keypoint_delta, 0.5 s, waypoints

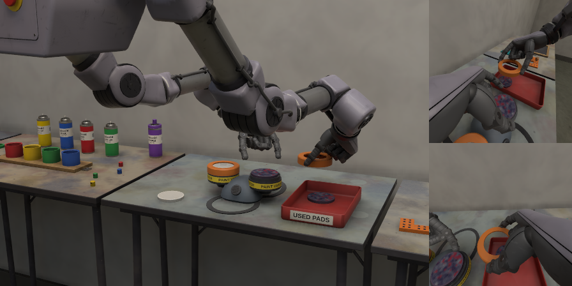R 254 381 1355, -53 78 34, 61 7 79, 51, tips 15 4 125, 25 95 126, 5 45 63, -12 43 56, -28 40 51. L 116 379 1384, 13 80 -58, -93 -10 -36, 49, tips 15 -2 125, 24 -91 127, 5 -43 74, -11 -40 66, -27 -38 59. Base. Camera 499, 0 24 97, 100 1 0

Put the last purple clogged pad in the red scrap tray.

R514497496512501518498499492t507546492i496449491m500500500r500499500l500499500 L501519503514495489522491501t500504499i500497500m500500500r500500501l500500500 B500500500
